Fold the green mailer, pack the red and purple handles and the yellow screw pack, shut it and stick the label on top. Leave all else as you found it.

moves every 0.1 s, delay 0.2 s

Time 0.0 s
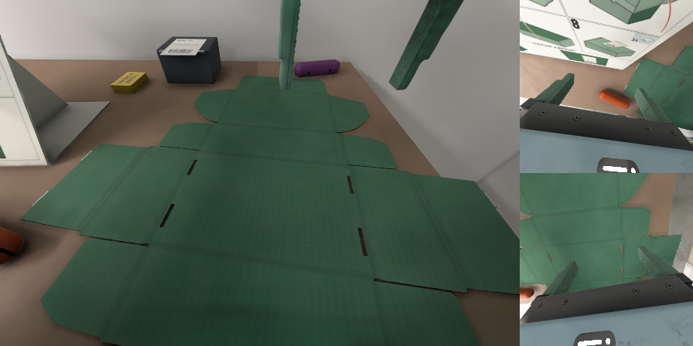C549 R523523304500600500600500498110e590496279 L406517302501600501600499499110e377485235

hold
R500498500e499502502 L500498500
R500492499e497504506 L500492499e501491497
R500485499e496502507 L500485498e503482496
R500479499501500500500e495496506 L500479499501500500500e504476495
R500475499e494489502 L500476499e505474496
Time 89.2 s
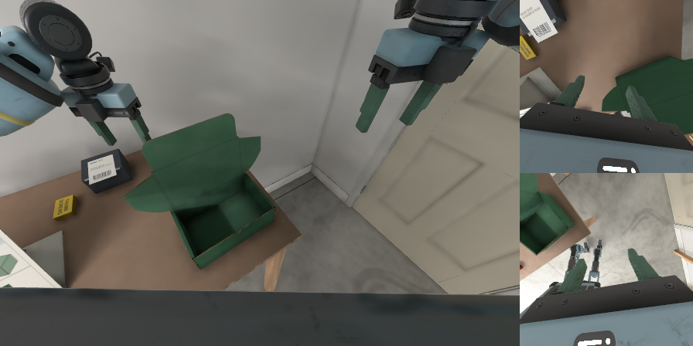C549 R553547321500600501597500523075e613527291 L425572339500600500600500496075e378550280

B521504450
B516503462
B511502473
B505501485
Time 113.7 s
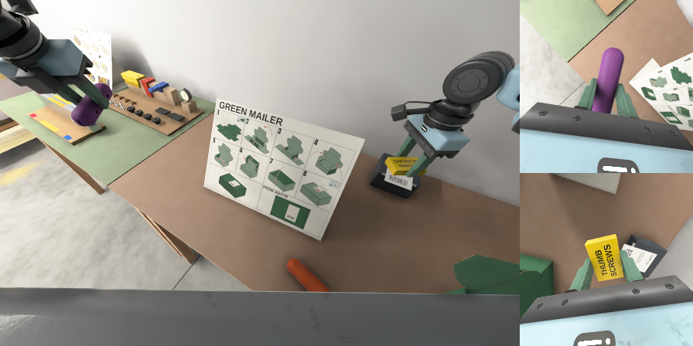C549 R593588334501600501504499600047e632525269 L413552347497591541600500507033e370542274

R488490486500519500500e501493495
R485491488500519501500e498492499
R481491490500518501500
R479492492500518500500
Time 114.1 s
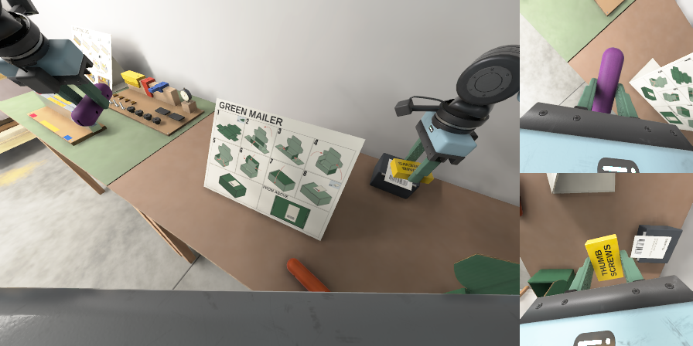C549 R589584327501600501532499595047e634524265 L413552348497591541600501507033e370542275

R478490493500519500500
R478491493499519500500
R477491493500518500500
R477491493500518500500e490487508
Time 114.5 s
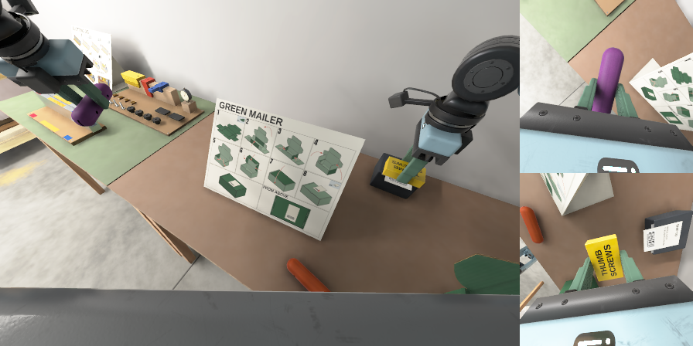C549 R580580323500600501557499582047e632520266 L413552347497591541600501507033e370542274

R477491493500519500500e489487507
R478492493500519501500e489487506
R478493492500519501500 Le500504501
R477491493500518500500
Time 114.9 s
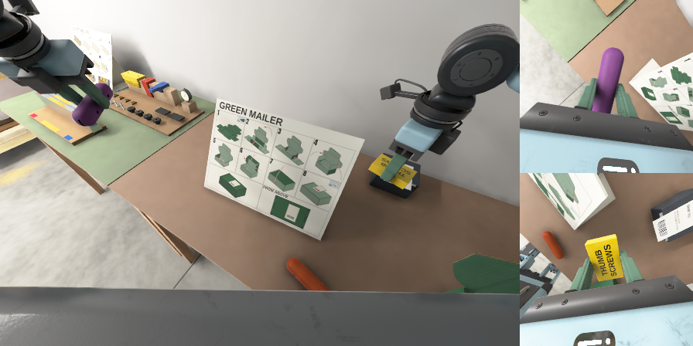C549 R571577321501600501577499564047e628516270 L413553348497591541600501507033e370542275

R477491493500518500500
R477490493500519500500
R477491493500519500500
R477491493500519500500
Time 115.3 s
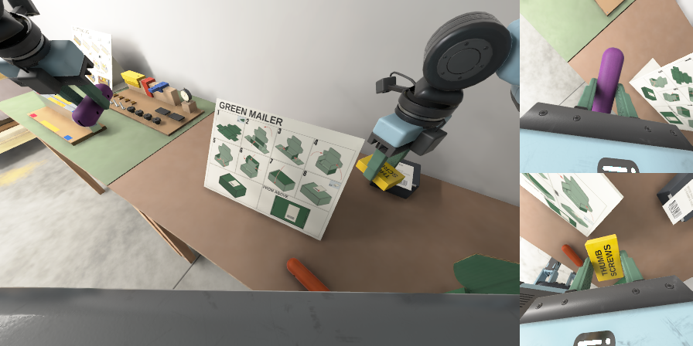C549 R561573318500600501591499540047e623511273 L413553348497591541600501507033e370542275

R478492493500519500500e484484505
R478492493500518500500
R479492494500517501500
R482493495500514501500
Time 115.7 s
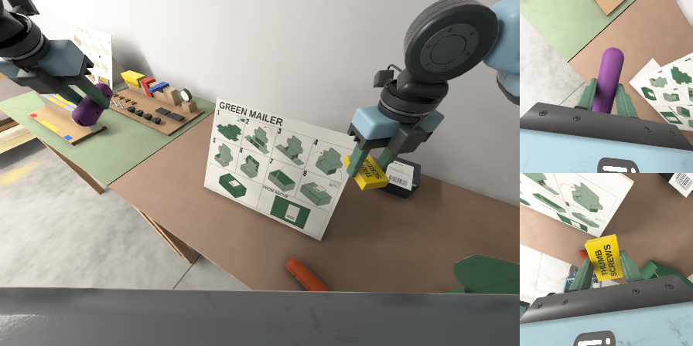C549 R551569314501600500599499513047e617505276 L413553348497591541600501507033e370542275

R488495496500510500500
R493497498500506500500
R497498499
hold
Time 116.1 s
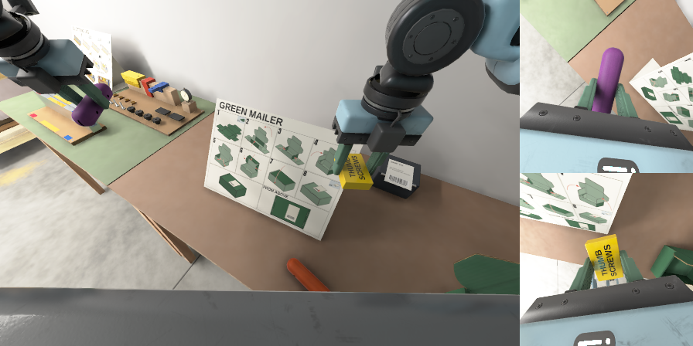C549 R543567312500600500600500492047e611500278 L413553348497591541600500507033e370542275

R501500500500500500500
hold
R500500500 B497499498
B489496493
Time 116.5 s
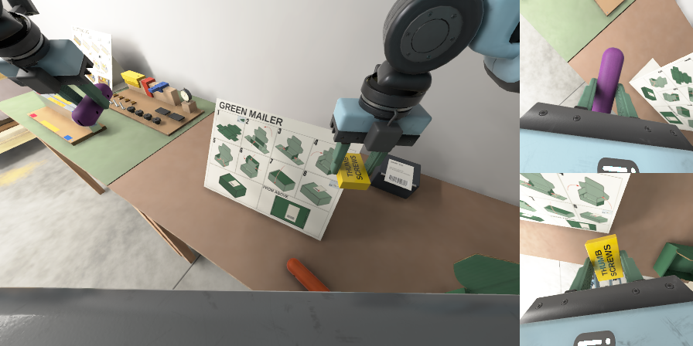C549 R543566312500600500599500489047e611500278 L413553348497591541600500507033e370542275

B477491487
B465487480
B455484474
B447481469
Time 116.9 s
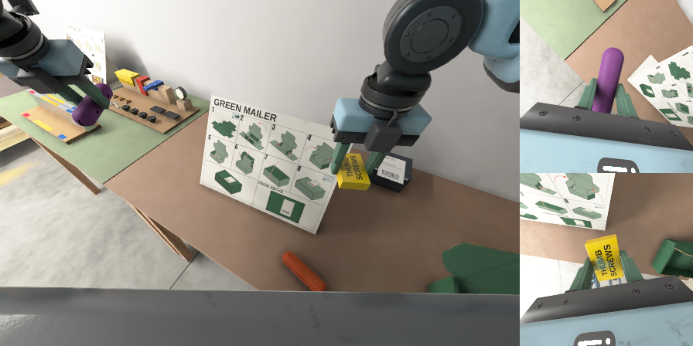C549 R543567312500600500599500489047e610500279 L413553347497592540600500507033e370542274

B442479466
B440479465
B440479464
B443480466
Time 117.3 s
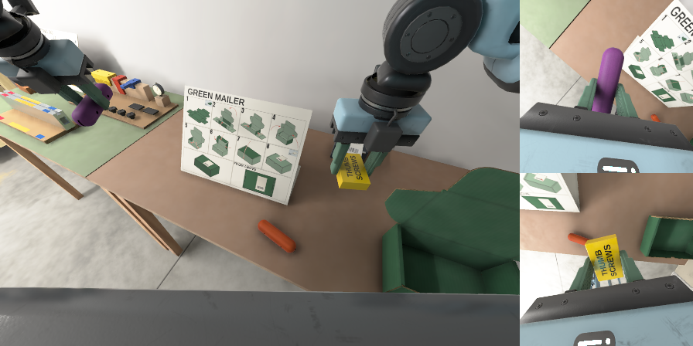C549 R543566312500600500599500490047e608500282 L413553348497591541600501507033e368542276

B449482469
B456485474
B467488480
B478492487
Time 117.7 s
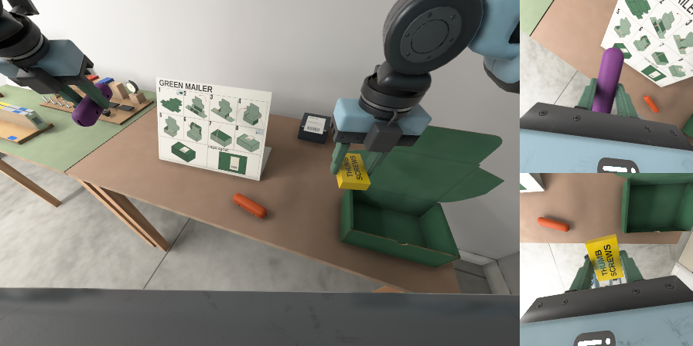C549 R542566312500600500599500490047e609500282 L412552348497591541600501507033e368542277

B490496494
B497497497
B498493495
B495487489
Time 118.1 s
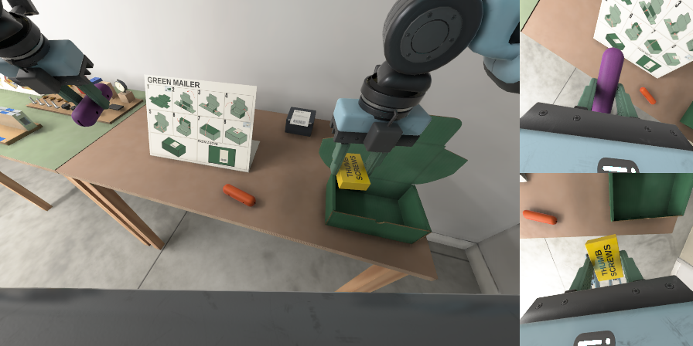C549 R542566312500600500599500490047e610500279 L412552348497591541600501507033e370542275

B492480484
B489475479
B486471476
B485468473
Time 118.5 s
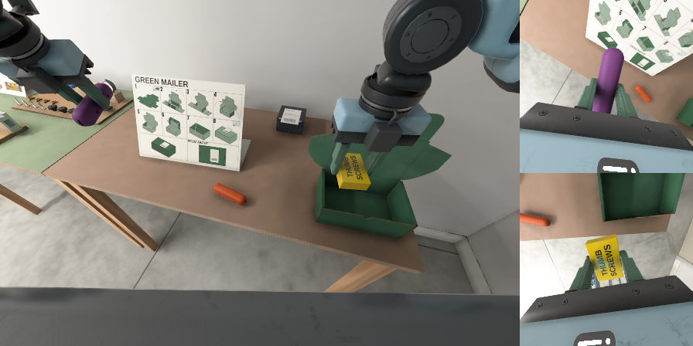C549 R543566312500600500599500490047e609500279 L413553348497591541600500507033e369542274

B484466472
B484465471
B484465471
B485466472
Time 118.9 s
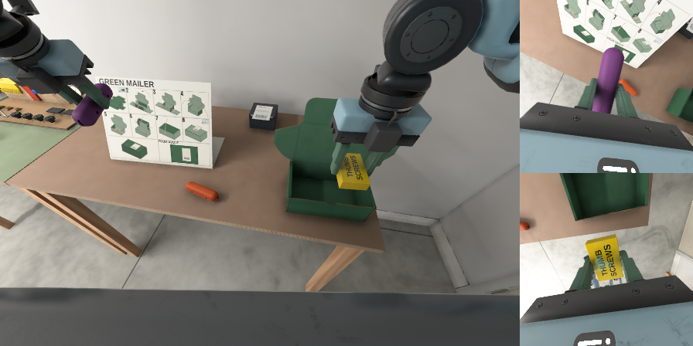C549 R543566312500600500599500490047e608500280 L413553348497591541600500507033e368542274

B486468473
B488472476
B489476480
B492482485
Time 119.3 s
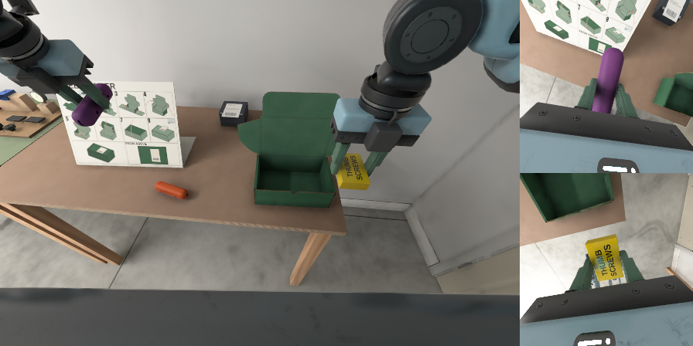C549 R542566312500600500599500490047e608500280 L413552348497591541600501507033e368542274

B494487489
B497493494
hold
hold
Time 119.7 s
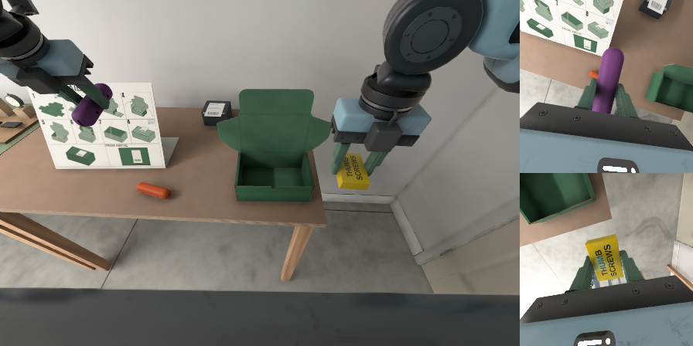C549 R542566312500600500599500490047e610500279 L413552348497591541600501507033e369542275

hold
hold
hold
L506503500500503501500
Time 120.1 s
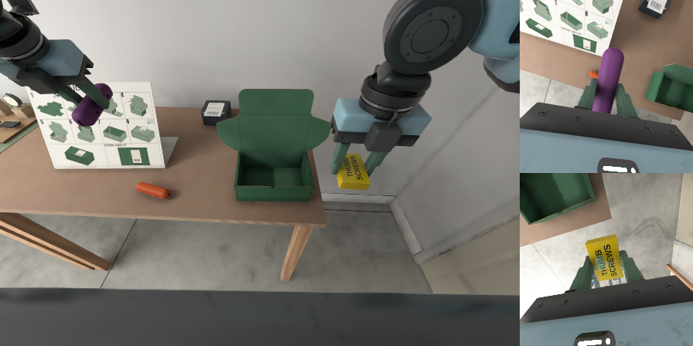C549 R543566312500600500599500490047e611500278 L413553348497591541600500507033e370542275

L512508502501507501500
L522514504501511502500
L530517505501515503500
L535520505501517503500
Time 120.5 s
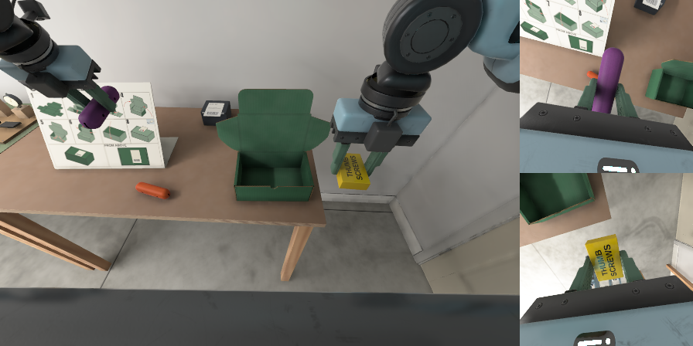C549 R543566312500600500599500490047e611500278 L416555348498591542600502500033e370543275

L536521505502519503500
L536521505502519503500
L536522505502519503500
L536522505502518504500
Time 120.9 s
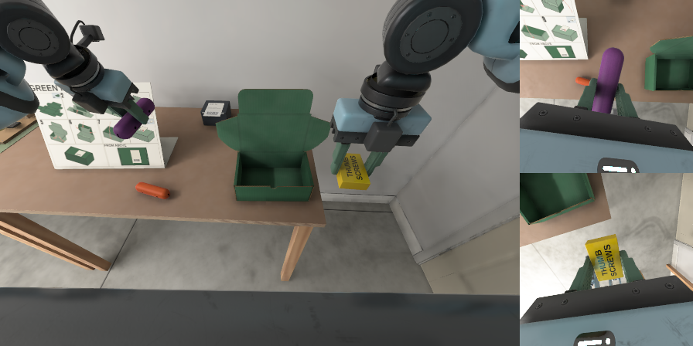C549 R543566312500600500599500490047e610500278 L431564350505590543596507474033e374547280

L536521506502518504500e514507514
L536521506501519503500e515506514
L536521505501519503500
L536521505502519503500
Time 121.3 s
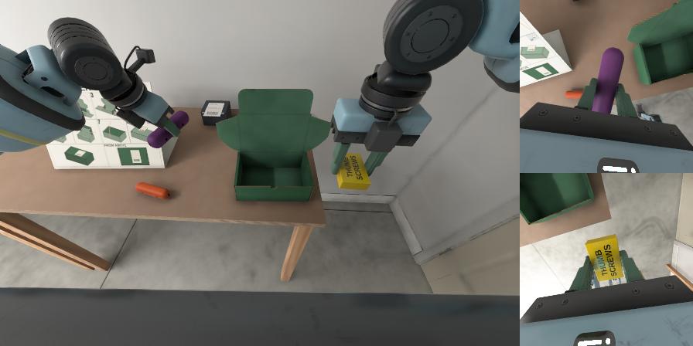C549 R543566312500600500599500490047e610500278 L447573353511590543585513449033e380551286

L536522505502519503500
L536522506502519503500
L536522505502518504500
L536522505502518504500
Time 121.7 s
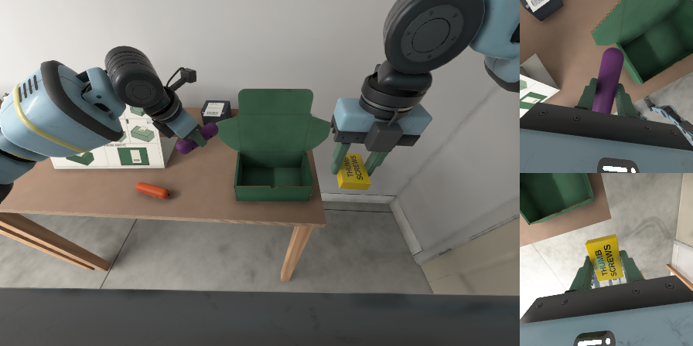C549 R543566312500600500599500490047e611500278 L462582355519590540567518428033e388555292

L536522505501519503500
L536522506501519503500
L536521506502518503500e526505511
L536521505502518503500
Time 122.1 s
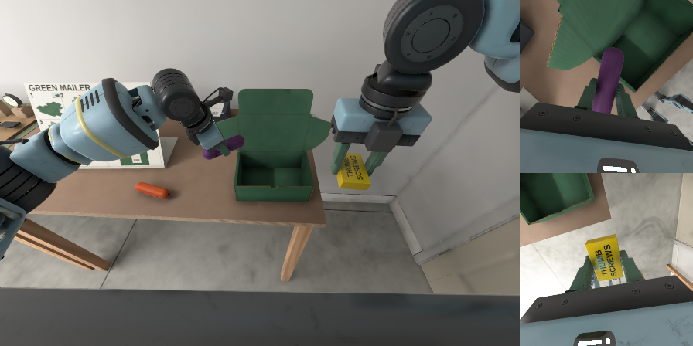C549 R543566312500600500599500490047e611500278 L478592358525590536543523412033e398559298

L536521505502519503500
L534521505502518503500
L532519505502516503500
L525514504501512503500
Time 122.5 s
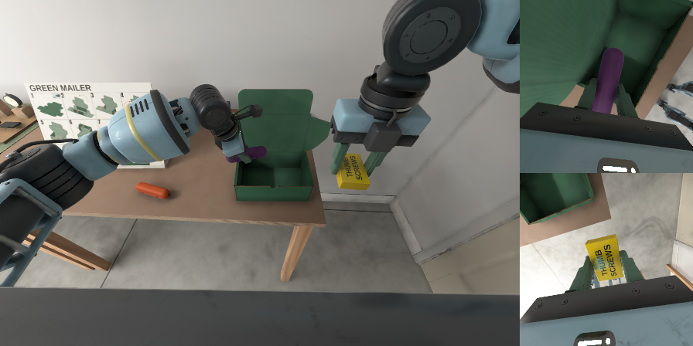C549 R543567312500600500599500490047e610500278 L493602360529591530516527405033e410562303

L516510502501508502500
L507504501501504500500
L502501500
hold
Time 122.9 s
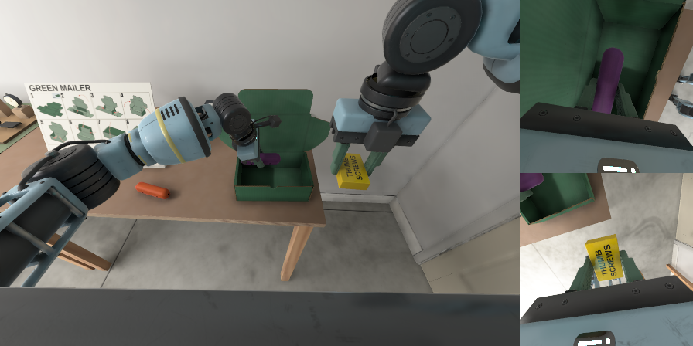C549 R543566312500600500599500490047e610500278 L503608362531591527499529404033e420564305

hold
L500507502
L500515504
L500525506500501500500
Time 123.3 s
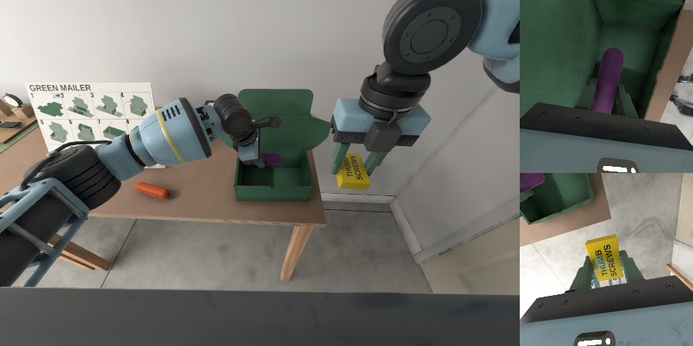C549 R543566312500600500599500490047e610500278 L503608362531591527499529404033e420565305

L499531508
L500533509
L500530508500500501500
L500523507e508506500
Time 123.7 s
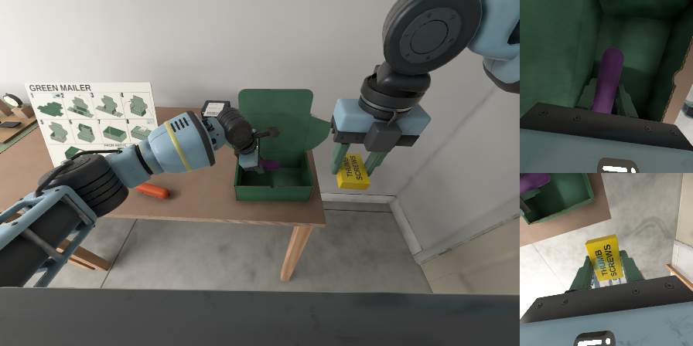C549 R543566312500600500599500490047e611500278 L503619365531591526498528404033e422569304

L500518505500500500500e506504500
L500514504
L500513503500500500510
L500508502500500500509
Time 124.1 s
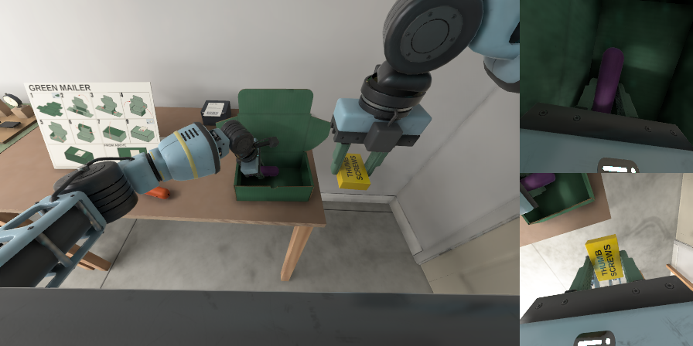C549 R543566312500600500599500490047e611500278 L503629368531591526498528404033e426573304

L500503501
hold
hold
hold
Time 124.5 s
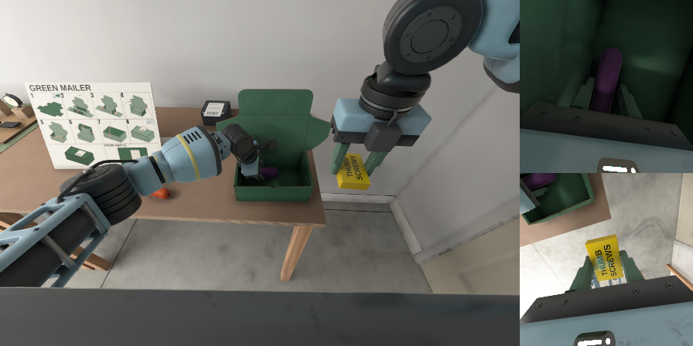C549 R543566312500600500599500490047e611500278 L503631369531591526498528404042e427574303

R499502503 L500494497
R498504506 L500484494
R497507509500499500500 L500471492
R496510512 L499462490
R495515517 L499458489
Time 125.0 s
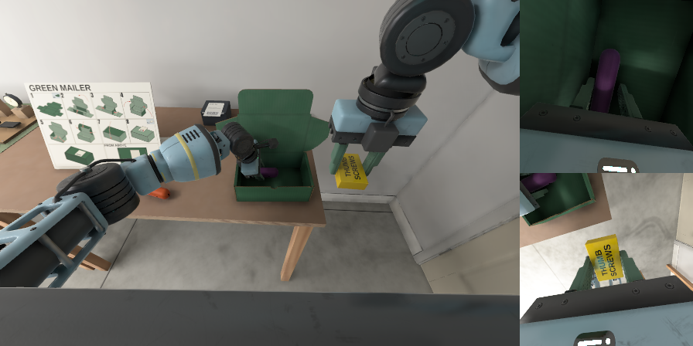C549 R542567313500600500599500490047e610500279 L503628367531591526498528404042e426573303

R494518520500499500500 L497460488499500500516
R493519522 L482467490498502502500e481481501
R492520523500499500500 L465475491497503504500e472482497
R492520524501498501500 L453485492496503505500e467488493
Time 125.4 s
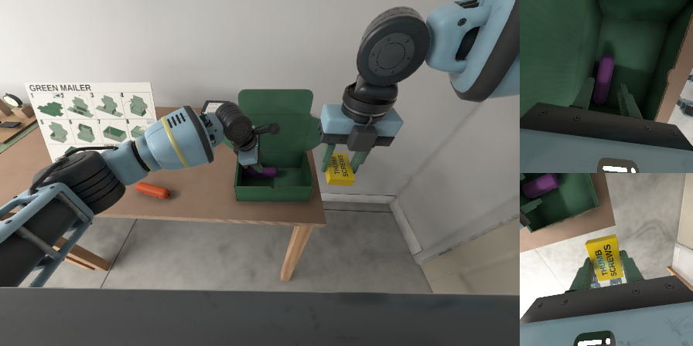C549 R540574320500600500600500491047e606504284 L502612363531591526498528404049e421567305

R492520523 L449492493496503505500e466492490
R493520523 L448497493496504505500
R493519523500499500500 L448498493497504505500
R493520524500498500500 L447500493496504506500
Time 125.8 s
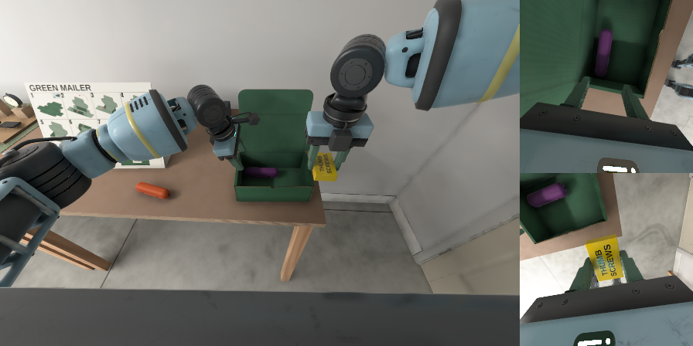C549 R537583330500600500600500493047e601509291 L484604359526594521492523403058e408561302

R492520524e483512513 L447500493496504506500
R492520523501499500500 L448500493496503505500
R493520523501499500500 L447500493496503505500
R493520523 L447500493497504506500e476491483
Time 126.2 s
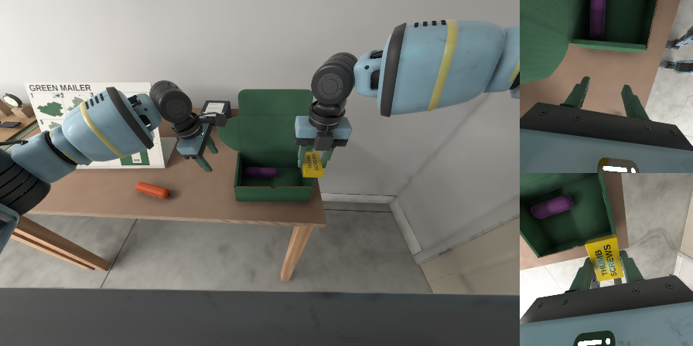C549 R534591340500600500600500495047e594515297 L462604356519597514485517403058e394559296

R493520523500499500500 L447501493497504506500e477490483
R493520523500498500500 L448503493496503506500
R493519521 L449508492496503506500
R494515519 L451515493497504506500
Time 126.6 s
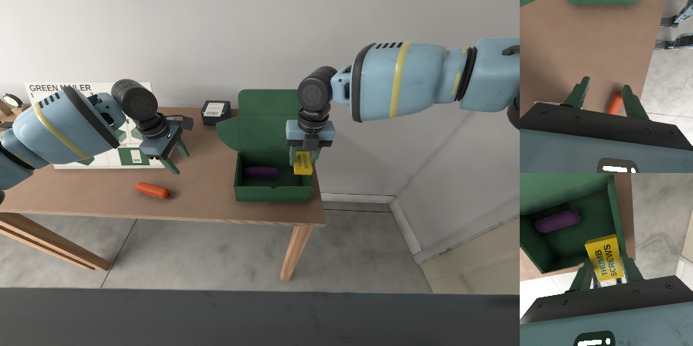C549 R531600351500600500600500496047e586522302 L439604353512599509478511403058e383556288

R495512515501499501500 L455524494497504506500
R497509510 L463532494497503506500
R499505507 L471534496498503505500
R499502504 L483530498
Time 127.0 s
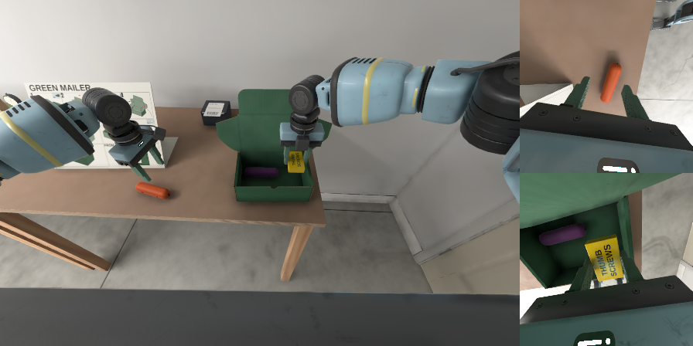C549 R528607358499600500600501498047e580530305 L418610350504600503473504404058e376557281

L493522499
L499510500500500500500
hold
L501500500
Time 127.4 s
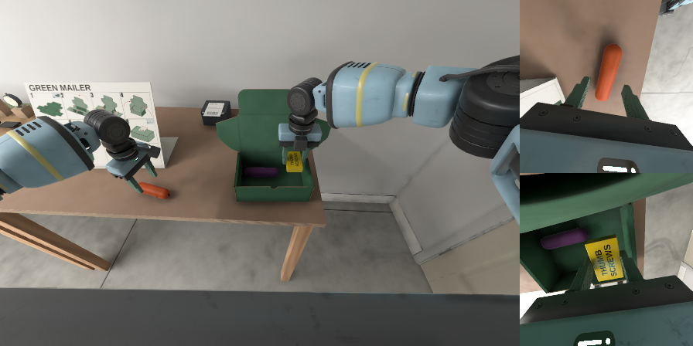C549 R528609360499600501600501499047e578531306 L410623349500600501470501405058e375561279

hold
R500501500
R499507499500499500500 L501502500
R498514499e495506502 L502506499500501500500
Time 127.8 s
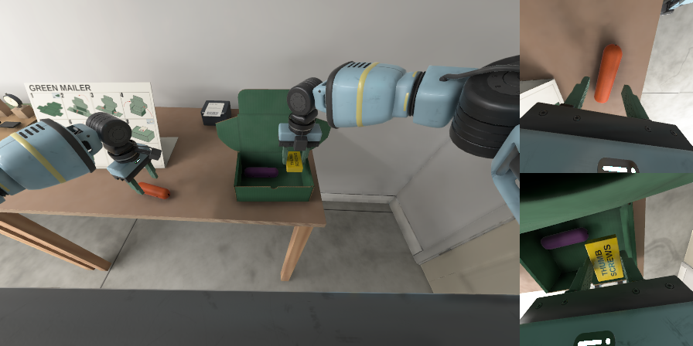C549 R528609360499600501600501499047e578531306 L410624349499600501470501405058e376561279

R498524499499499500500e493511503 L502510499
R499530499500499500500 L501513500
R499534498 L500516499
R499529500 L500513500e502501501
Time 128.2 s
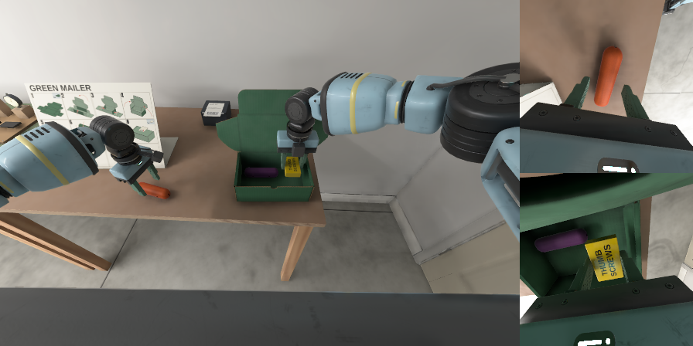C549 R527617360499600500600501500047e577534307 L410626349500600501469501405058e376562279

R500524500 L500511500
R500518500 L500508500
R500516500 L500506499
R500513500500500500508
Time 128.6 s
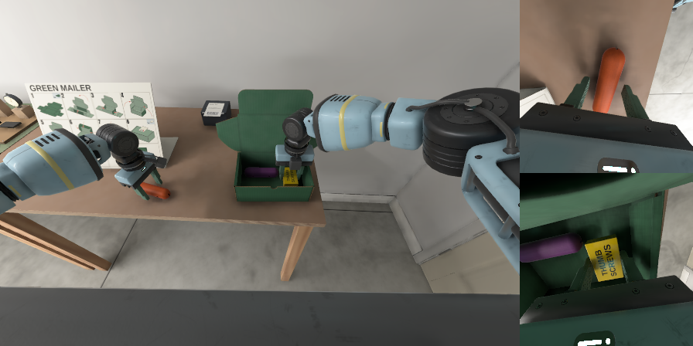C549 R527629360499600501600501500047e575542308 L410632349499600501469501405058e377563280

R500508500
hold
hold
hold
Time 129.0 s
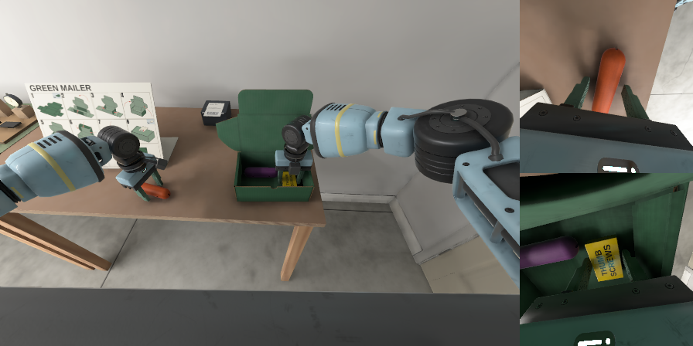C549 R527634360499600501600501500055e574546308 L410633349499600501469501405058e377564280

hold
hold
L500500500500500500467
hold
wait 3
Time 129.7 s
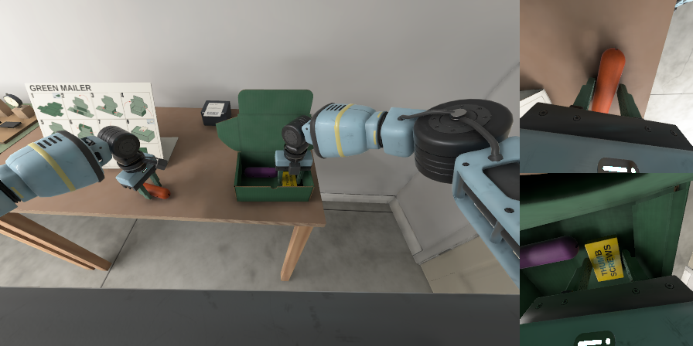C549 R527634360499600501600501500055e574546308 L410633349499600501469501405035e377564280

hold
R500499500 L500498500500500500491
R500492500 L500491500
R500483500 L501482501
R500471500e504480500 L504472501
R501464499e505475499 L508466500500499500500
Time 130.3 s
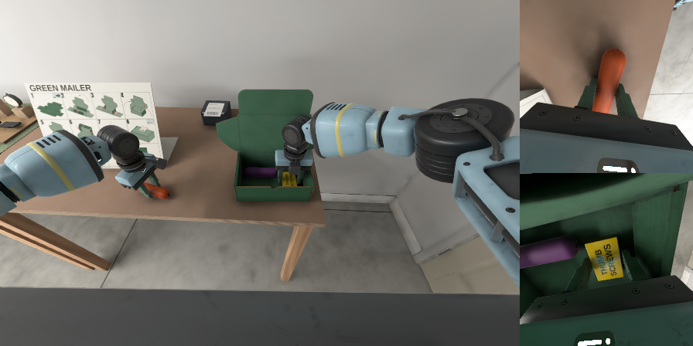C549 R527632360499600500600501500055e574545308 L410632349499600501469500405033e377564280

R501458500e506474497 L517461501500498500500
R501458500500499500479e506477497 L527459501500496500500
R504465500500494500500e508481496 L538463501499495500500
R507472501501489501500e511485496 L544470501499495500500
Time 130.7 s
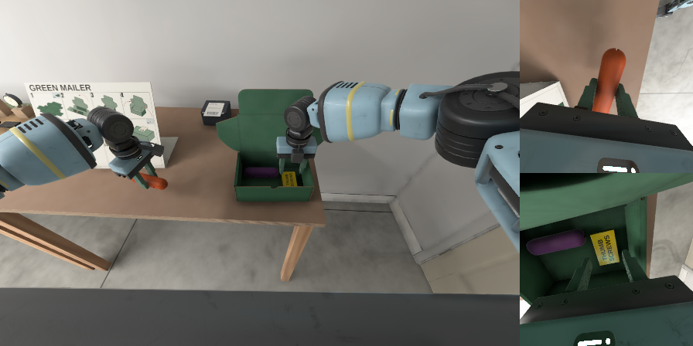C549 R527618360499600501600501500055e577535307 L414618349499600501471501404033e376559281

R510474503502486502500 L550479503500495500500
R511477502502483502500 L554490502500495500500
R511478502502482502500 L555497501500495500500e531500523
R512478503502482501500 L555499502500495499500e533500522
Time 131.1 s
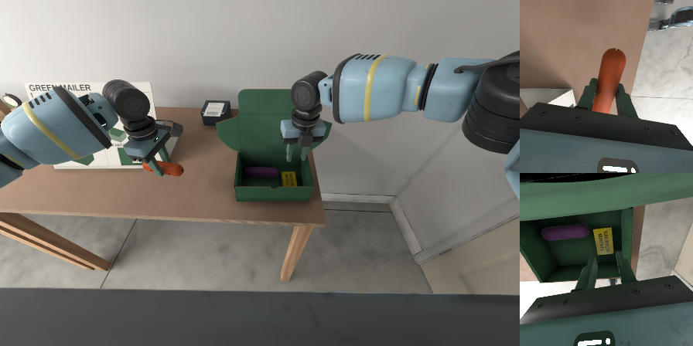C549 R530604360498600502599502514034e582528305 L433604349499600501478500402033e384555289

R512478503502483501500 L555500502500496499500e536501521
R512480503502483502500 L555501502500496500500e539502521
R513479505502482502500 L556499502500495500500e541501519
R514481506502482502500 L556500501500495500500e543501517
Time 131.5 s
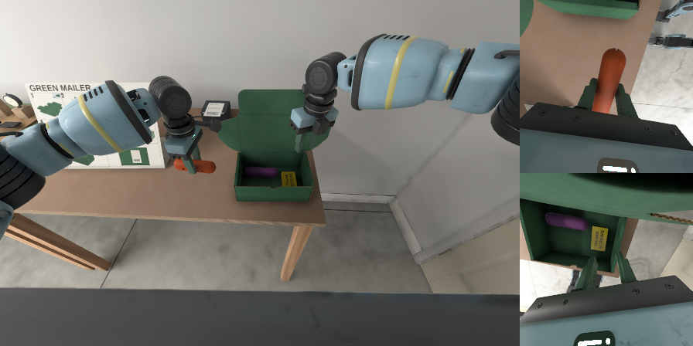C549 R535595361495600504592503540034e588525302 L456604350499600500485500401033e398556299

R514481507502483502500 L555501501500495500500e544500514
R514482508502483501500 L554504501500495500500e546501511
R515483510502483501500 L551506502501496499500e546503508
R515484511502482502500 L548509502501496499500e544503504
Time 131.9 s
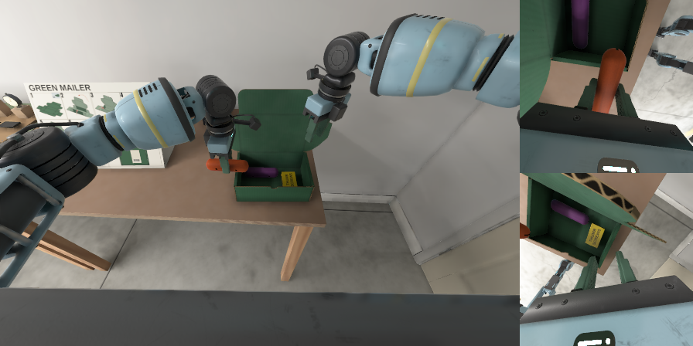C549 R540586363490599506578504563034e593523300 L480604350499600500492500400033e417556306

R515488512502482502500 L537509501500496500500e535503502
R514490514502482502500 L524506501e524502501
R513493516502482502500 L511503501e511501500
R511493518502483502500
